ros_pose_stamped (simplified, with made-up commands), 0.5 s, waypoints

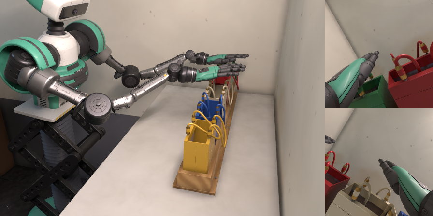R 707 132 198, 65 28 -71, 71 12 70, 29, tips 56 104 74, 27 144 96, 4 153 102, -18 145 97, -40 123 85. L 712 413 162, 69 -10 -71, -72 -10 -69, 30, tips 55 -104 74, 27 -143 97, 4 -154 102, -17 -145 97, -40 -123 85. Base. Camera 798 -1056 641, -26 87 -42, 96 28 -1
right_pose: {position: {x: 0.7065, y: 0.1317, z: 0.1984}, orientation: {x: 0.573, y: 0.725, z: 0.337, w: 0.180}}
right_gripper: {position: 0.0293}
right_thumb: {thumb_x: 0.0560, thumb_y: 0.1041, thumb_z: 0.0740}
right_index: {index_x: 0.0267, index_y: 0.1436, index_z: 0.0965}
right_middle: {middle_x: 0.0042, middle_y: 0.1532, middle_z: 0.1020}
right_ring: {ring_x: -0.0176, ring_y: 0.1453, ring_z: 0.0968}
right_little: {little_x: -0.0399, little_y: 0.1232, little_z: 0.0849}
left_pose: {position: {x: 0.7118, y: 0.4126, z: 0.1622}, orientation: {x: -0.674, y: 0.635, z: -0.309, w: 0.217}}
left_gripper: {position: 0.0295}
left_thumb: {thumb_x: 0.0551, thumb_y: -0.1039, thumb_z: 0.0741}
left_index: {index_x: 0.0267, index_y: -0.1434, index_z: 0.0970}
left_middle: {middle_x: 0.0043, middle_y: -0.1535, middle_z: 0.1019}
left_ring: {ring_x: -0.0174, ring_y: -0.1451, ring_z: 0.0973}
left_little: {little_x: -0.0398, little_y: -0.1229, little_z: 0.0850}
base: {forward: 0.0000, left: 0.0000, turn_left: 0.000}

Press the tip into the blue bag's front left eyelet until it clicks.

right_pose: {position: {x: 0.7064, y: 0.1321, z: 0.1987}, orientation: {x: 0.574, y: 0.726, z: 0.334, w: 0.179}}
right_thumb: {thumb_x: 0.0557, thumb_y: 0.1041, thumb_z: 0.0743}
right_index: {index_x: 0.0268, index_y: 0.1436, index_z: 0.0964}
right_middle: {middle_x: 0.0041, middle_y: 0.1529, middle_z: 0.1025}
right_ring: {ring_x: -0.0176, ring_y: 0.1452, ring_z: 0.0970}
right_little: {little_x: -0.0400, little_y: 0.1234, little_z: 0.0846}
left_pose: {position: {x: 0.7175, y: 0.4142, z: 0.1260}, orientation: {x: -0.674, y: 0.633, z: -0.310, w: 0.221}}
left_gripper: {position: 0.0297}
left_index: {index_x: 0.0272, index_y: -0.1438, index_z: 0.0968}
left_middle: {middle_x: 0.0044, middle_y: -0.1536, middle_z: 0.1017}
left_ring: {ring_x: -0.0174, ring_y: -0.1452, ring_z: 0.0972}
left_little: {little_x: -0.0397, little_y: -0.1230, little_z: 0.0849}
base: {forward: 0.0000, left: 0.0000, turn_left: -0.001}
